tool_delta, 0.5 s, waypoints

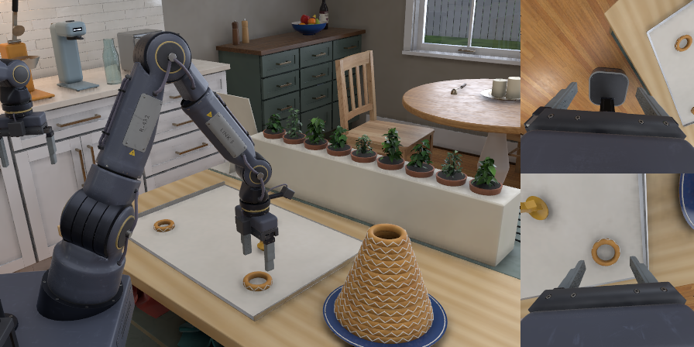R -33 651 1092, 0 100 0, 56 0 -83, 83. L -610 453 1277, 0 100 0, 100 0 8, 110. Base. Camera 728, -2 37 93, 100 4 0

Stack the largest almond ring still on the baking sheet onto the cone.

R498496560500500500500 L500500500 B500500500
